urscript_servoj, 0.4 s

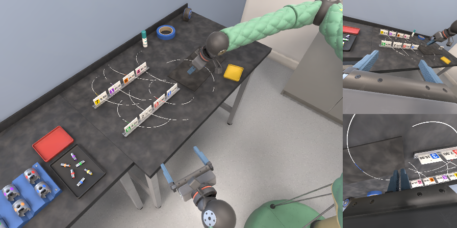R joints 87 85 -89 118 65 -71 64, 695 -568 93, 44 -15 -88, 43 90 7, 7. L joints 60 38 -70 127 23 -37 -128, 691 -96 156, 56 -80 -21, -81 -59 8, 110. Torso joints 560. Camera 675 193 826, 9 -56 -82, -99 -14 -1
servoj([1.5111, 1.4767, -1.5621, 2.0577, 1.1384, -1.2334, 1.1199]) # right
rq_move(239) # right
servoj([1.0498, 0.6704, -1.2261, 2.2105, 0.4091, -0.6476, -2.2411]) # left
rq_move(0) # left
set_torso([0.560])

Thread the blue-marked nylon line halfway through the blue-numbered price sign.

servoj([1.4953, 1.4818, -1.5459, 2.1020, 1.1195, -1.3900, 1.4401]) # right
rq_move(236) # right
